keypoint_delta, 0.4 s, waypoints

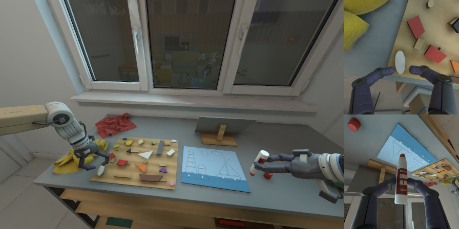R 312 353 255, -34 72 61, -88 -1 -48, 19, tips 0 -18 146, 0 18 146. L -352 509 340, 19 98 -5, 94 -17 30, 28, tips 0 23 130, 0 -22 130. Base. Head 14 31. Camera 546, 0 52 85, 100 0 0

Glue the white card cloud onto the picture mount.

R500500500487500492514500507t500521491i500469484 L494509500505497498514499501t500500499i500500500 B500500500
